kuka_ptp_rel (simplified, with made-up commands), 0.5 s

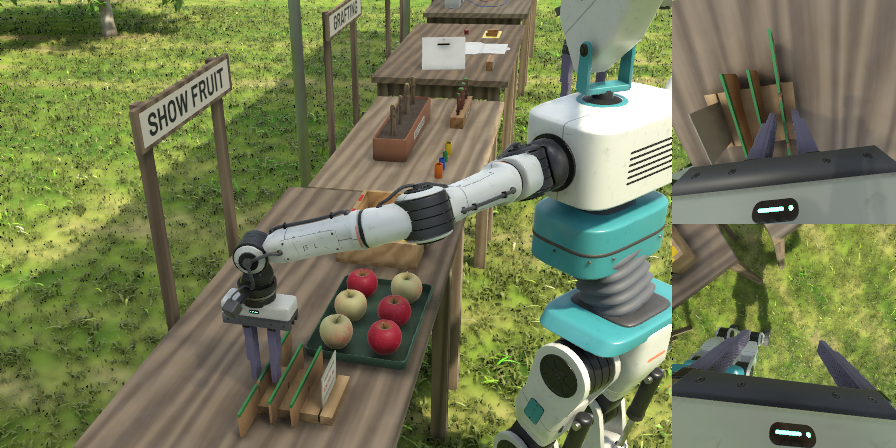R joints -10 132 27 103 -47 92 -152, 377 -341 326, 0 0 -100, 0 -100 0, 128. L joints 65 106 -87 63 106 -74 -96, 183 764 49, 0 0 -100, 78 62 0, 28. Torso joints 380. Base. Camera -846 1275 926, 74 -50 -45, -57 -82 -4

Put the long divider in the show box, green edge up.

L: PTP_REL {A1 -0.27, A2 -0.19, A3 0.41, A4 0.05, A5 -0.54, A6 -0.33, A7 0.41}
L: GRIP(0.3)
